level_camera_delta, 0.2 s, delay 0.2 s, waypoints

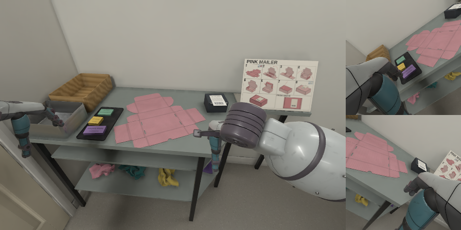R 150 455 388, 0 100 0, 12 0 99, 119, tips 21 -14 152, 30 130 154, 6 130 155. L -442 380 386, 0 100 0, -12 0 -99, 119, tips 21 13 152, 30 -130 154, 6 -130 154. Base. Head 7 37. Camera 569, 0 60 80, 100 0 0

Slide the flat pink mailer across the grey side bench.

R499516500500500500500 L499516500500500500500 B500500500
